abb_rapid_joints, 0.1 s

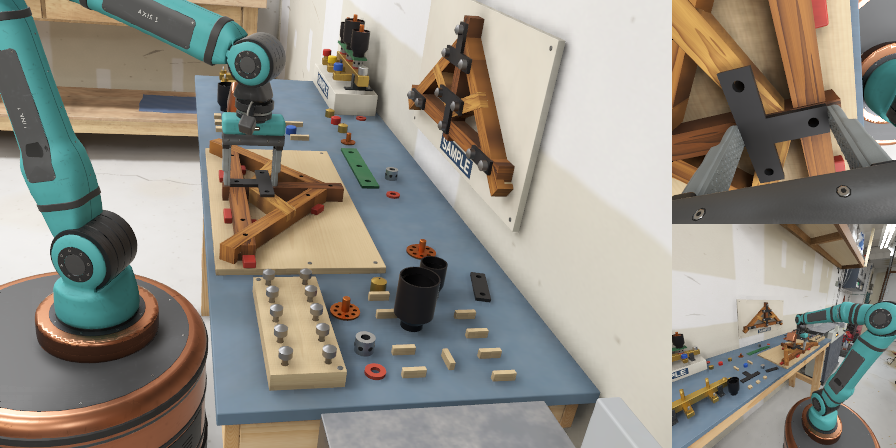R joints 39 -24 130 0 74 -116, 326 -212 53, 0 0 -100, -97 22 0, 78. Base. Camera -62 -1352 560, 41 80 -44, 91 -40 10
MoveAbsJ [38.6,-24.2,129.8,0.0,74.2,-115.7], vmax, fine, tool0;
g_MoveTo 77.6;
Set_base [0.0,0.0,0.0];

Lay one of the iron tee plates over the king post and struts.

MoveAbsJ [38.5,-24.1,129.8,0.0,74.1,-115.6], vmax, fine, tool0;
g_MoveTo 92.6;
Set_base [0.0,0.1,0.0];
